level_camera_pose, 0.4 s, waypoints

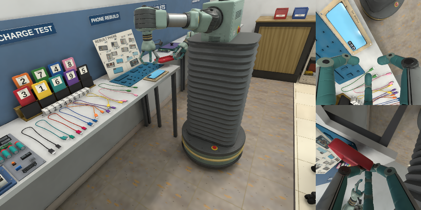R 106 452 1416, -65 58 -48, 64 9 -76, 0, tips 0 -10 145, 5 4 144, -6 3 144. L -82 376 1104, 0 100 -1, 84 0 -55, 46, tips 0 31 133, 27 -16 133, -27 -16 133. Base. Camera 1310, -4 54 84, 100 8 0
R527613604435558452564509424000t500500500i500500500m500500500 L480594526500600499584500445046t500500500i500500500m500500500 B500500500

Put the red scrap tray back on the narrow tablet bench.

R516612624420558487522509403017t500521487i478486481m523486481 L480594526500600499584500445045i499501500
